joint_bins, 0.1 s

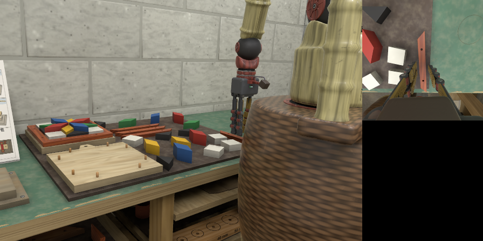R joints 36 12 45 105 2 18 -30, 400 -250 917, -1 0 -100, -13 -99 0, 34. Torso joints 343. Base. Camera -138 673 1186, 65 -73 -23, -74 -67 5

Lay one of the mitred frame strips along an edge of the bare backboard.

128 130 129 126 128 126 128 65 128 128 128 128
